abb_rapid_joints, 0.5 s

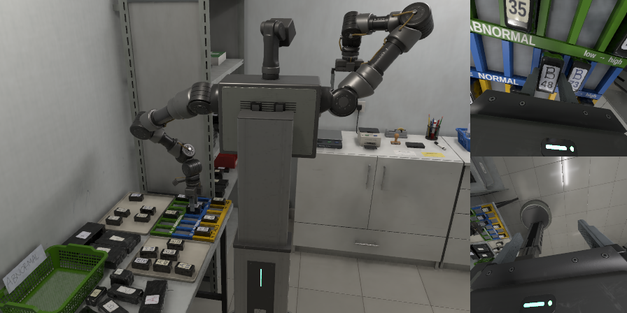R joints -16 137 55 132 -73 50 170, 339 -307 1389, 0 0 -100, 0 -100 0, 110. L joints 41 60 -102 112 -42 -39 34, 251 374 802, 0 0 -100, 100 -5 0, 37. Torso joints 904. Base. Camera -1336 -99 1729, 91 15 -37, 16 -99 -1
T_ROB_R: MoveAbsJ [-16.4,136.6,55.0,131.9,-73.2,50.4,169.7], vmax, fine, tool0;
T_ROB_R: g_MoveTo 110.0;
T_ROB_L: MoveAbsJ [41.3,60.1,-101.6,111.9,-42.2,-39.4,33.9], vmax, fine, tool0;
T_ROB_L: g_MoveTo 37.3;
Set_torso [904.4];
Set_base [0.0,0.0,0.0];

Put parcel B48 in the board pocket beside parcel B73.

T_ROB_L: MoveAbsJ [39.5,59.2,-101.7,109.3,-38.8,-39.2,31.1], vmax, fine, tool0;
T_ROB_L: g_MoveTo 52.8;
